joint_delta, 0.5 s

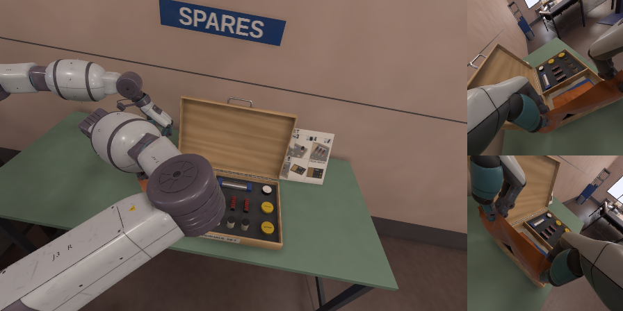R joints 136 27 -108 114 82 -95 134, 648 -31 261, -9 11 -99, 64 -76 -14, 0, tips 21 51 154, 30 64 155, 8 60 154. L joints 125 35 -97 84 104 -57 -12, 820 49 282, -5 8 -100, -50 86 9, 0, tips 18 -51 153, 31 -61 154, 4 -60 154. Torso joints 456. Base. Camera 296 -562 928, 67 31 -67, 52 -84 13

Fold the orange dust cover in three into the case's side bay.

R491532489499474511473501t505541480i498472487m499487493 L486461505465490506505500t508461481i497525487m503511494 B500500500
